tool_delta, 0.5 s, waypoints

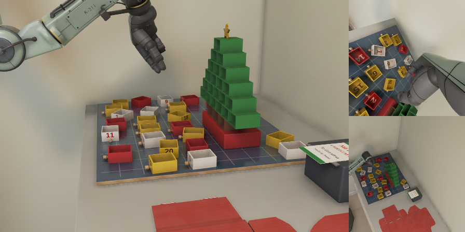R -48 183 1019, 49 86 -15, -23 29 93, 30, tips 20 22 148, 20 90 150, 8 52 90, -13 48 79. Base. Camera 363, 0 31 95, 100 1 0

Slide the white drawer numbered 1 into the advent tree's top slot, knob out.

R591544513447470456500t500500500i500500500m500500500r500500500
